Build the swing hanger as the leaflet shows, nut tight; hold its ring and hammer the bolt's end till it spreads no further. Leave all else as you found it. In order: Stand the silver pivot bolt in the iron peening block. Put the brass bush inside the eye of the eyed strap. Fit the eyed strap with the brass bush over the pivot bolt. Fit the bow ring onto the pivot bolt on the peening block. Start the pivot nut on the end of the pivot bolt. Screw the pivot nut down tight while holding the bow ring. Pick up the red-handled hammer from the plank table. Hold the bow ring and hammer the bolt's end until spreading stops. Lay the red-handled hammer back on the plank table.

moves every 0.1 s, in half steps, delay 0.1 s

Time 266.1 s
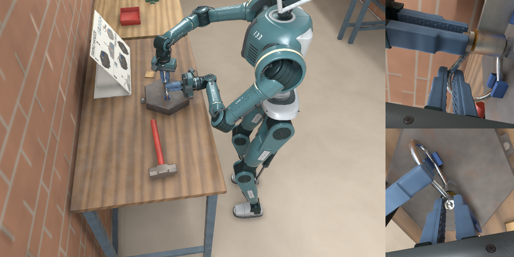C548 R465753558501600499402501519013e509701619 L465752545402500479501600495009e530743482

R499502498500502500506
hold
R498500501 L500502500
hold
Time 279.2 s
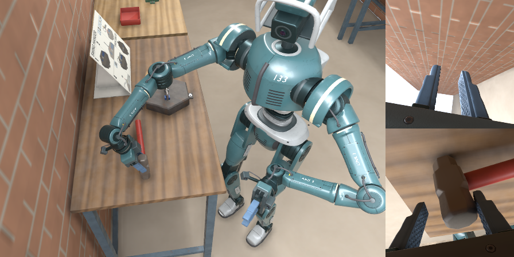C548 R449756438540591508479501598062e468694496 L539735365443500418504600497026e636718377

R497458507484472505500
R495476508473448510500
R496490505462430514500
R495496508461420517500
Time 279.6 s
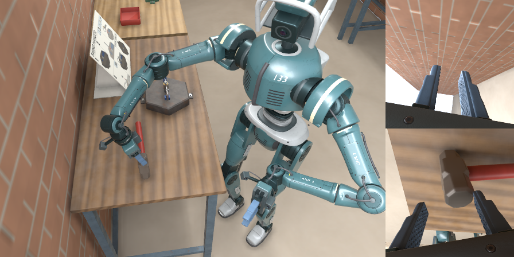C548 R448748440533594504451514586062e464689503 L539735365443500418504600497026e636718377

R494496509463418520500
R495496508467418523500
R496498509471416525500
R495498510474418526500
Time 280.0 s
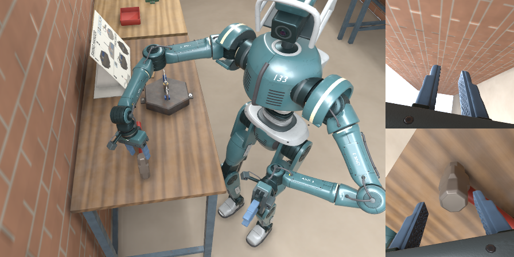C548 R447748442517598493408519535062e461688516 L539735365443500418504600497026e636718377

R495498508478424525500
R496498505485442521500
R498498504492462514500
R499498503497482507500
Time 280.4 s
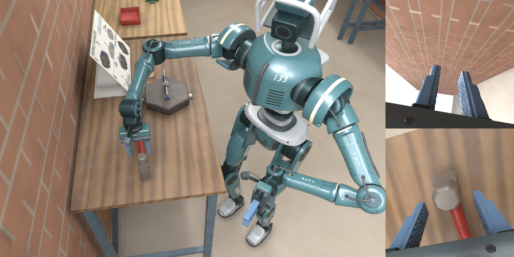C548 R447747443505599484401503484062e460687525 L539735365443500418504600497026e636718377

R500500500499494503500
R500500500
hold
R500504500
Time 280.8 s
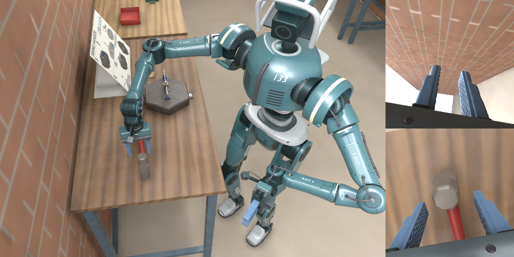C548 R446747443504599484402500478062e460687526 L539735365443500418504600497026e636718377

R504528500500502500500
R511554498e501514494
R510562496500502500500
R504556495
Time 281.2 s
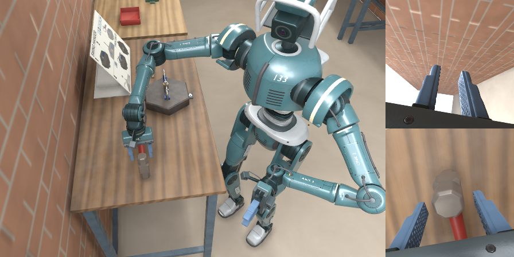C548 R448755443504599484402500479062e460689525 L539735365443500418504600497026e636718377

R503554493
R502554492
R502552492
R503544493
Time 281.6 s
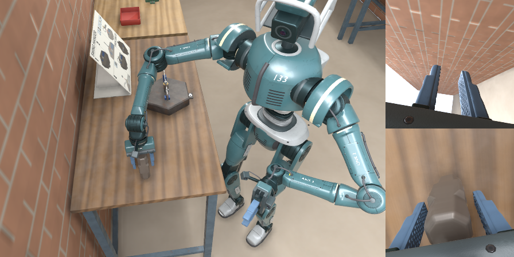C548 R448767441504599484402500480062e461694522 L539735365443500418504600497026e636718377

R502526496
hold
hold
R500502500500500500460
R500502500500500500460
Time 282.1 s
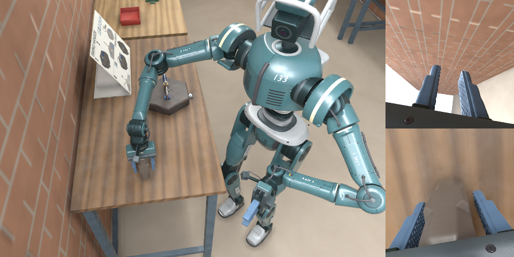C548 R448772441503599484402500480062e462697521 L539735365443500418504600497026e636718377

R500502500500500500460
R500502500500500500460
R501502502502500499460
R501502502502500499490
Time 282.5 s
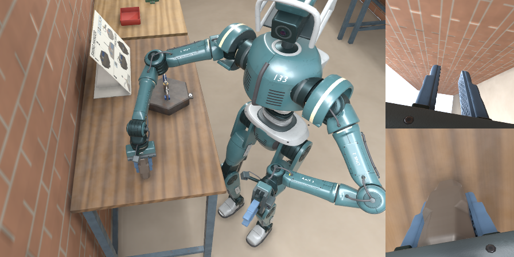C548 R448772440503599483402500480043e462697521 L539735365443500418504600497026e636718377

R501502502500500500490
R501502502500500500490
hold
hold
hold
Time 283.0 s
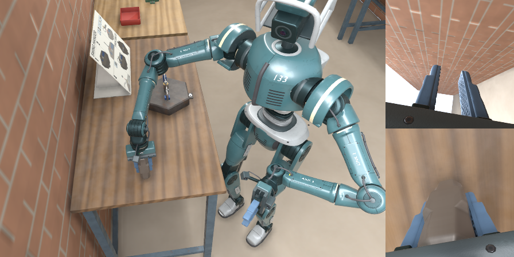C548 R448772440503599483402500480043e461697521 L539735365443500418504600497026e636718377

hold
R500476500
R500450500
R500424493
R508408490498498501500
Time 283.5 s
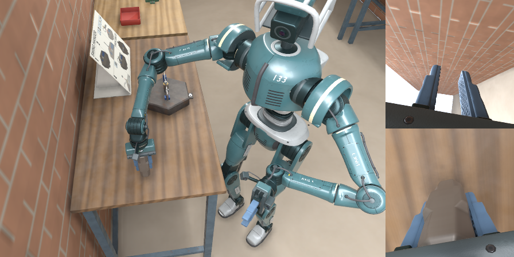C548 R448767441504599484402501480043e461696522 L539735365443500418504600497026e636718377

R520412483502486503500
R527422476506472506500
R543426466507462507500
R552422463507458507500
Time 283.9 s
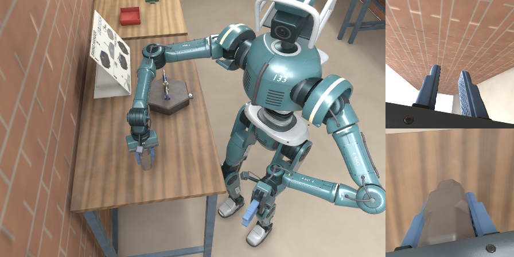C548 R453751437503599487406499466043e460689520 L539735365443500418504600497026e636718377

R556420461509456506500
R554422462509456506500
R552426463508458505500
R550432467509462504500
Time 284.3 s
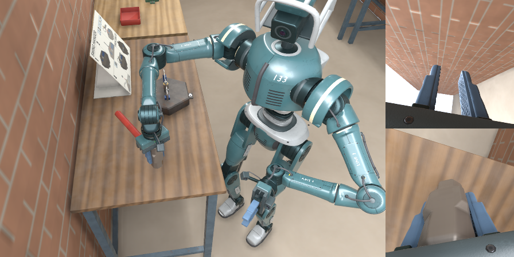C548 R466736429501600494423498436043e462681509 L539735365443500418504600497026e636718377

R538444474507470503500
R526460481504480502500
R512476493503492501500
hold
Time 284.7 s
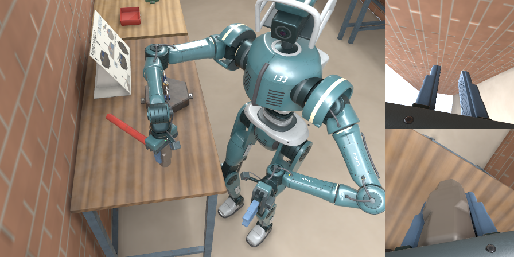C548 R473726424501600499438500422043e465676500 L539735365443500418504600497026e636718377

hold
B500499499
B499497494
B496494484
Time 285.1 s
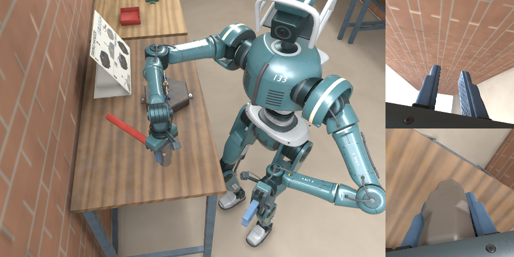C548 R473726424501600499437500422043e465676500 L538735365442500418504600498026e636718377

B493490472
B491485461
B489481451
B487478442
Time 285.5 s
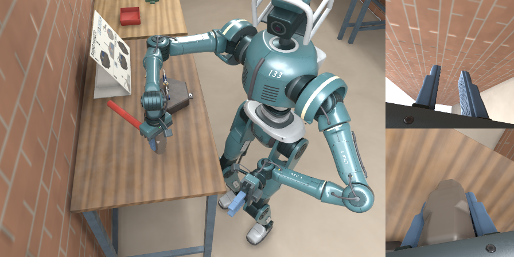C548 R466726441501600499430500429043e465676514 L526735376435500424504600497026e626718378

B484476435
R504490502501498502500 B483474430
B482472426
B482472424
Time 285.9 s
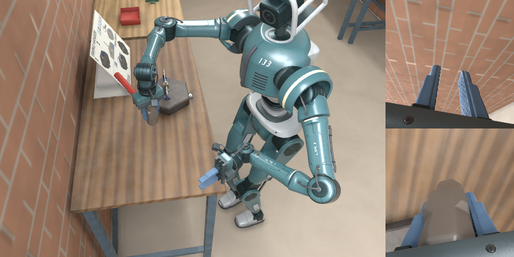C548 R456726480500600499417500444043e470676549 L501735404421500439503600496026e601718385

B482472424
B482473426
B483474429
B484475434
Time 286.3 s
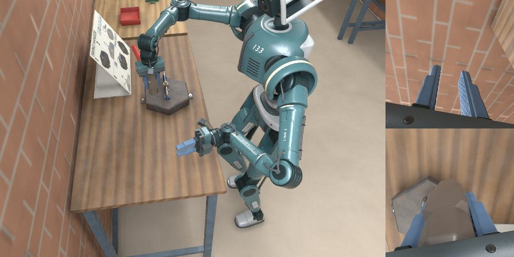C548 R455727524500600499407500464043e485676589 L482735440409500459502600496026e574718399

B486478441
B488481450
B491485460
B494489470
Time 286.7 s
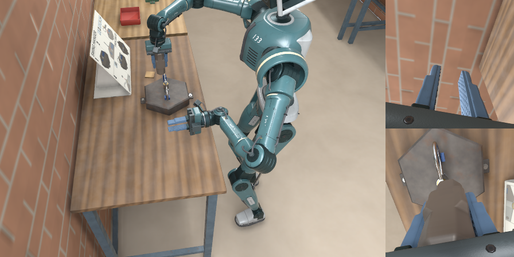C548 R461726557500600499402500481043e503676617 L473735470403500475501600495026e556718414

B496493481
hold
hold
hold
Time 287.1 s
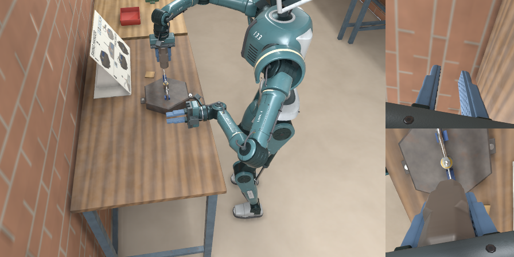C548 R464726566500600499401500486043e510676626 L471735478402500480501600495026e550718420

hold
hold
R501490502
hold
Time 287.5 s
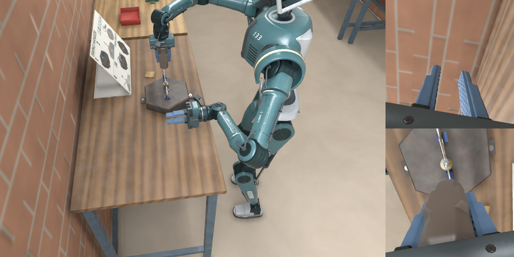C548 R464726565500600499401500485043e510676625 L471735477402500480501600495026e550718420

hold
hold
R502506499 L505502527
R502522496 L507504557
R502532496 L508508585
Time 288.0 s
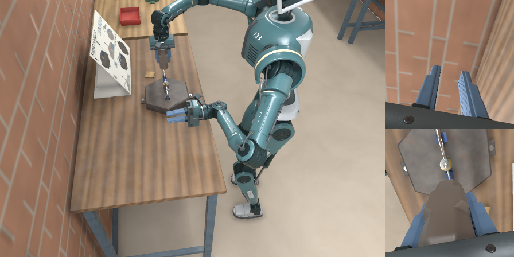C548 R464729565500600499401500485043e510676625 L472736482402500480501600496026e549719421

R501530497 L510510602
R502526499 L511510609e458564595
R502522499 L511508609e459554601
R502508499 L509508610e467546603
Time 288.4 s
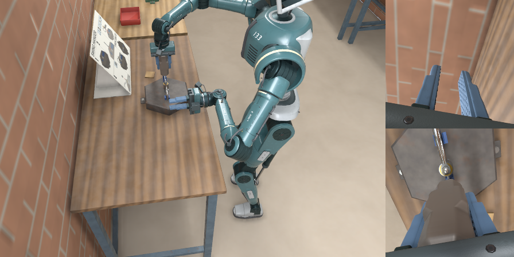C548 R464737565500600499401500486043e509681625 L473738504402500480501600495026e541733438

R502496499 L509510610e475540607
L510512602e482532600
L508516592e489524592
L500522575e494516574
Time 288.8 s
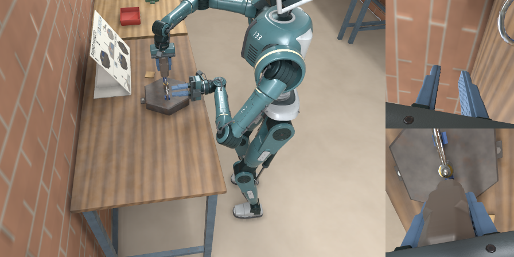C548 R464739564500600499401500486043e509682625 L475741527402500480501600495026e535743461

L494528558e498510558
L492532547e500508549
L491532546e501506547
L490530541
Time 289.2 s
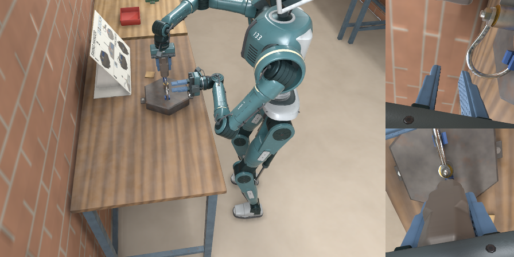C548 R464739564500600499401500486043e509682625 L473746539402500479501600495026e534745475

L493526535
L498516520
hold
L500500500
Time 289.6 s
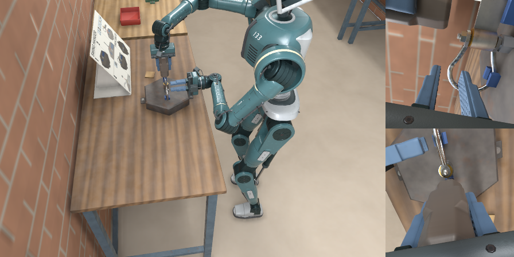C548 R464739564500600499401500486043e509682625 L471752546402500480501600495026e534746483

hold
hold
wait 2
R502488499
hold
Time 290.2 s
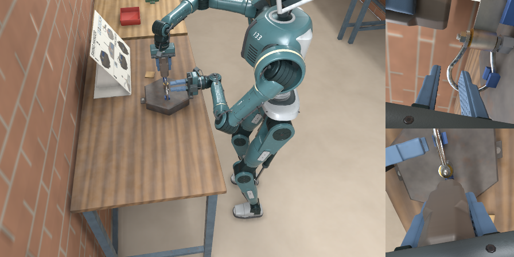C548 R464739564500600499401500486043e509682625 L471752546402500480501600495026e534746483

hold
hold
L491500496498500501500
L479502492496498500500
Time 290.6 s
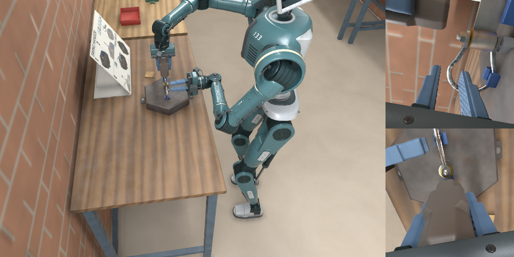C548 R464738564500600499401500486043e509681625 L471752546402500480501600495026e534746483

L474504493493498500500
L478502495493500500500
L488500496
hold
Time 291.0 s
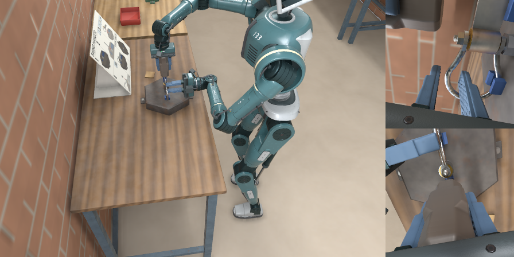C548 R464738564500600499401500486043e509681625 L466753545402499479501600490026e533745483

hold
L503500501500500500474
hold
hold
hold
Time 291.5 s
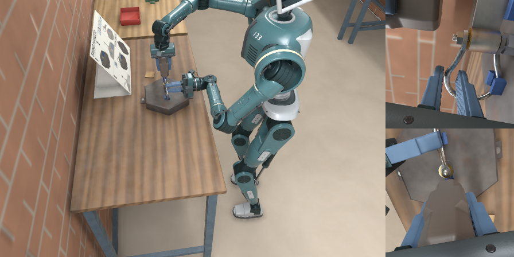C548 R464738564500600499401500486043e509681625 L465753545402499479501600490014e533745482

hold
L501502497499500498500
hold
hold
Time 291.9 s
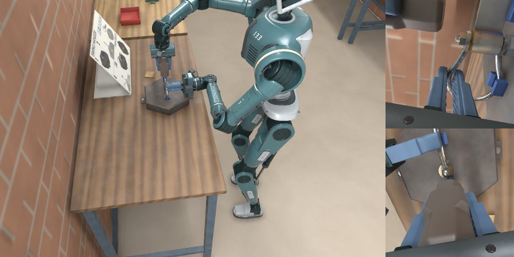C548 R464738564500600499401500486043e509681625 L465752545402499480501600491009e532745482

R504432465
R508368434
R505316443
R501298483
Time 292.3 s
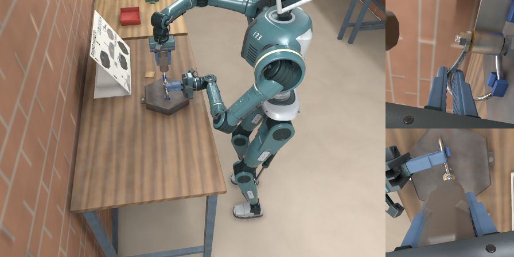C548 R465721556500600500401500485043e508675619 L465752545402499480501600491009e532745482

R498278504500502500500
R501292502
R502406496e521438477
R501550497e507494519
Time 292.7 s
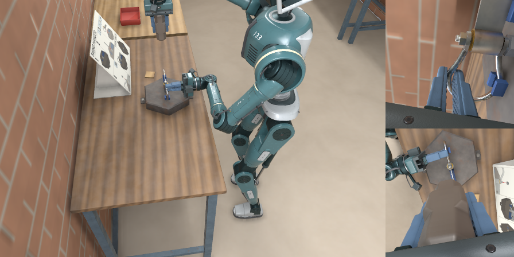C548 R465678555500600499401500486043e510654609 L466752545402499480501600491009e532745482

R496698505e487568551
R499788503500500500510e478614549
R507770500499498498503
R509678499500498500495
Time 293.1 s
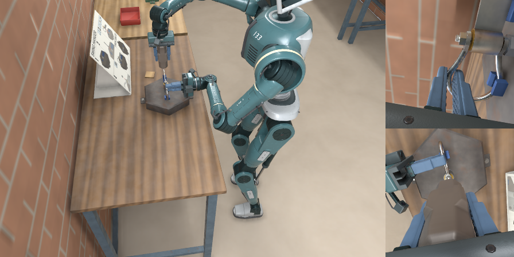C548 R464724555500600499401500486047e508665616 L465752545402499480501600491009e532745482

R507604500502500499495 L501504497
R507556503502500496460
R504530502501500497460
R504512502501500497490
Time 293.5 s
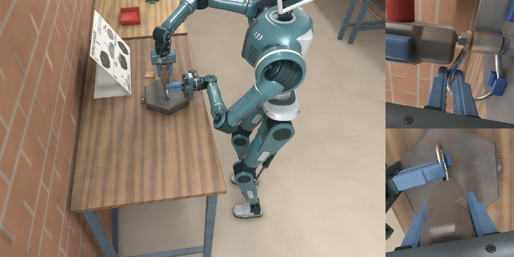C548 R465740555499600499401499486043e507676617 L466752545402499480501600492009e532745482

R504512502501500497490
R504512502501500497490
hold
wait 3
R504468502
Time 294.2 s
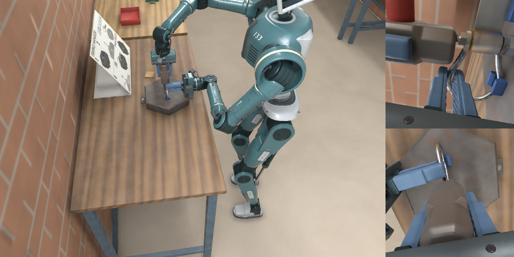C548 R465740555500600499401499486043e507676617 L466752545402499480501600491009e532745482

R502416503
R495330496497500502500
R499272494494500501500
R498252497
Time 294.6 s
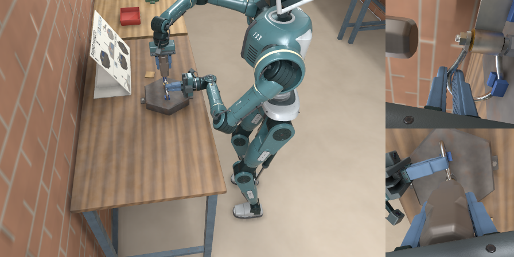C548 R465723555501600498401501486043e508669618 L465752545402499479501600491009e532745482

R499272498
R501336497500500500500
R503418498
R501506502e501498506
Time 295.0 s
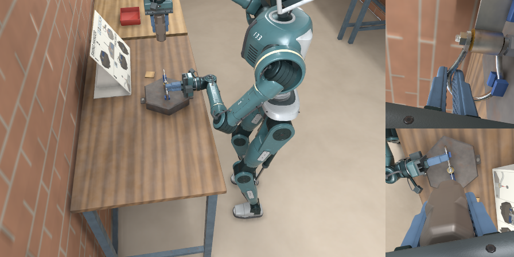C548 R465678554501600496401500486043e512649609 L466752545402499480501600492009e532745482

R499582503e492532533
R498688501e480584550
R500774500503500501510e475622546
R506768501504500500503e479618523
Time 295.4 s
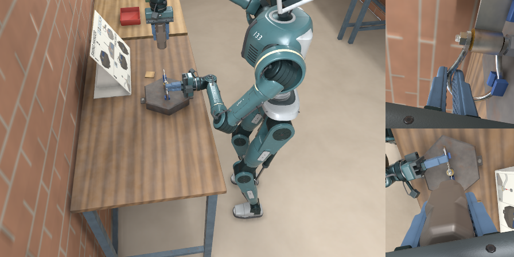C548 R465697554500600495401500486043e510657615 L466752545402499480501600491009e532745482

R508702505507498500493
R509622504
R506546501
R504516502
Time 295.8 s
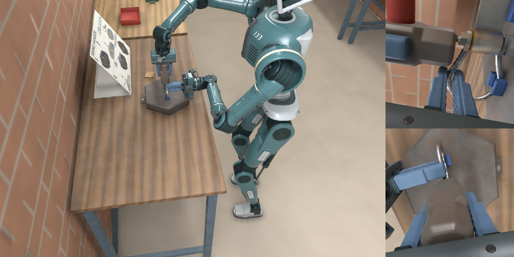C548 R465741555499600498401499486043e507677617 L466752545402499480501600491009e533745482

R504510502502500496460
R504508502502500496460
R504508502501500497490
R504508502501500497490
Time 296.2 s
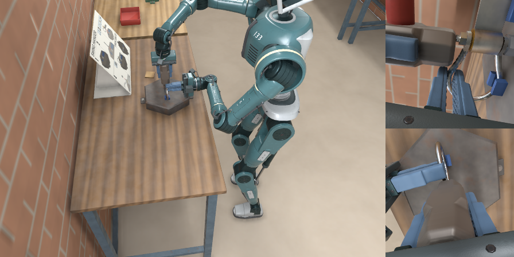C548 R465742555499600499401499485043e507677617 L466752545402499480501600491009e533745482

R504508502501500497490
hold
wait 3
R501466502
R501414502
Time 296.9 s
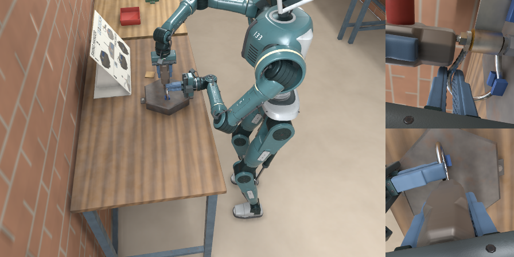C548 R465742555499600499401499485043e507677617 L466752545402499480501600491009e533745482

R494332499496502500500
R496268498494502501500
R497246499
R501268497
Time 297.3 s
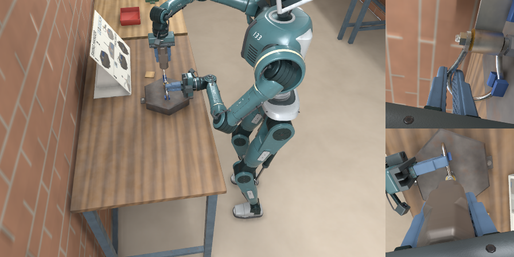C548 R465711555501600496401500486043e509664618 L465752545402499479501600491009e532745482

R501332497500500500500
R502410499
R502500499e505498504
R500582500e492534529
